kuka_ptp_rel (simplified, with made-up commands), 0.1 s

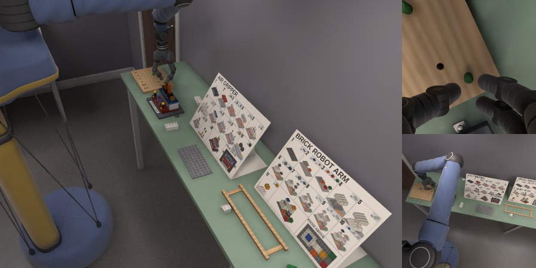R joints 92 20 -122 92 -59 -1 -151, 771 -71 65, 2 -2 -100, 68 -73 3, 19, tips 0 -22 176, 15 20 178, -15 20 178. Torso joints 907. Base. Camera -207 -1364 1004, 54 54 -65, 73 -69 4

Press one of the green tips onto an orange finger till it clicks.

PTP_REL {A1 -0.26, A2 -0.05, A3 -0.10, A4 -0.23, A5 0.19, A6 -0.13, A7 -0.14}
GRIP(18.2)
